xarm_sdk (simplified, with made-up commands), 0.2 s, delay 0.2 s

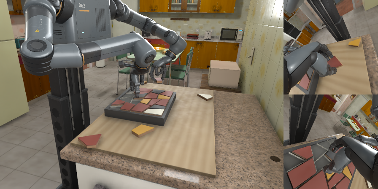R 386 -27 96, 0 2 -100, -67 74 2, 64, tips 17 7 124, 27 87 125, 6 87 125, -13 40 67. L 354 263 80, 0 0 -100, 69 73 0, 33, tips 16 -21 123, 26 -70 125, 6 -69 124, -13 -41 59. Base. Camera 846 -752 414, -47 80 -36, 86 51 2
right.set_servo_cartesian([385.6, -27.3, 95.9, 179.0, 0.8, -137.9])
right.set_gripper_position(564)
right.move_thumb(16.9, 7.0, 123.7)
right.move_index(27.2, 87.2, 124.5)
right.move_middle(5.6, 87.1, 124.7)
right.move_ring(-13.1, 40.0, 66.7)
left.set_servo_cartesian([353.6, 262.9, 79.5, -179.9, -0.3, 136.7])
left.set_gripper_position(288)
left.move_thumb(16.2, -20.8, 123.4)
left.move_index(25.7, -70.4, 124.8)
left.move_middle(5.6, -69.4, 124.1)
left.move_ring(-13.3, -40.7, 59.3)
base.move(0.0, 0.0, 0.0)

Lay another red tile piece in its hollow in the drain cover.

right.set_servo_cartesian([394.0, -137.0, 97.1, 178.7, 0.3, -137.1])
right.set_gripper_position(605)
right.move_thumb(17.0, 5.0, 123.6)
right.move_index(27.6, 88.5, 124.4)
right.move_middle(5.6, 88.8, 124.7)
right.move_ring(-13.1, 40.0, 66.8)
left.set_servo_cartesian([365.8, 160.8, 97.6, -182.8, -0.9, 127.0])
left.set_gripper_position(156)
left.move_thumb(17.6, -35.0, 120.6)
left.move_index(24.6, -62.3, 123.1)
left.move_middle(5.6, -63.5, 122.3)
left.move_ring(-13.4, -42.3, 56.2)
